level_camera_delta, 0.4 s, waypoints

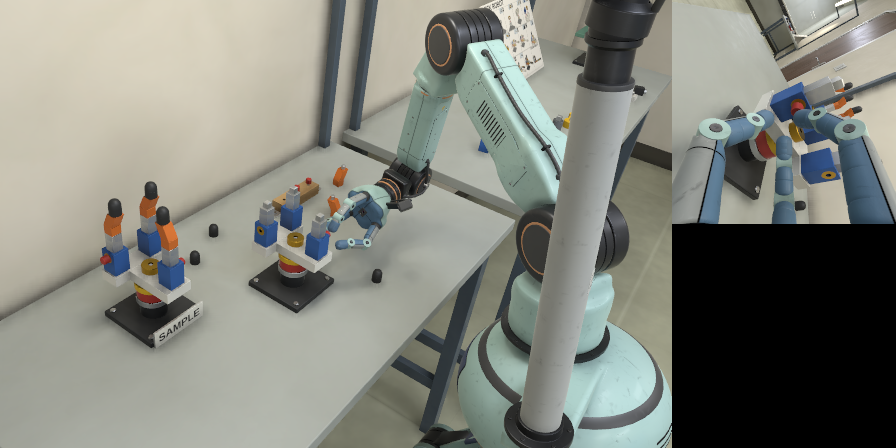R 70 690 961, -62 12 -77, -70 -52 48, 24, tips 0 -20 147, 17 10 146, -17 10 146. Base. Camera 1609, 6 57 82, 99 -11 0

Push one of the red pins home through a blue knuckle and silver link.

R496505495504500497501t500500500i499499500m501499500 B500499500
